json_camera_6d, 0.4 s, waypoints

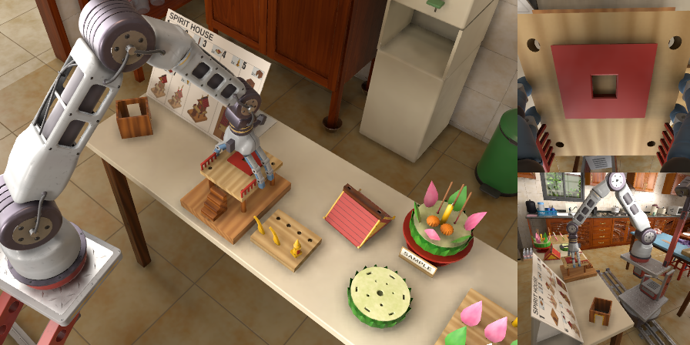R -44 -17 1420, -1 63 77, 77 50 -40, 126, tips 19 -80 142, 18 83 141, -18 83 141, -18 -81 141. Base. Camera 1997, 1 -64 -77
{"arm": {"position": [-0.044, -0.017, 1.420], "rotation": [0.640, -0.591, 0.490, 0.768, 0.498, -0.403], "gripper": 0.126, "thumb": [0.019, -0.080, 0.142], "index": [0.018, 0.083, 0.141], "middle": [-0.018, 0.083, 0.141], "ring": [-0.018, -0.081, 0.141]}, "base": [0.000, 0.000, 0.000]}

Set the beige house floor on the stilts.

{"arm": {"position": [-0.045, -0.011, 1.428], "rotation": [0.640, -0.591, 0.490, 0.768, 0.498, -0.403], "gripper": 0.126, "thumb": [0.019, -0.048, 0.150], "index": [0.018, 0.044, 0.151], "middle": [-0.018, 0.040, 0.151], "ring": [-0.018, -0.039, 0.150]}, "base": [0.000, 0.000, 0.000]}
